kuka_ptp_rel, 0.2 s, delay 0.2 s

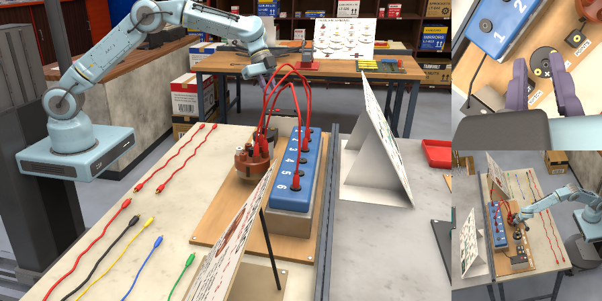R joints -22 46 -12 61 -40 64 48, 754 113 249, 43 -35 -83, -65 -76 -1, 22. Torso joints 438. Base. Camera 943 -998 575, -27 86 -43, 96 29 -3

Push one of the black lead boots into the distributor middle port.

PTP_REL {A1 4.64, A2 -4.95, A3 1.42, A4 8.67, A5 4.97, A6 -0.61, A7 -1.17}
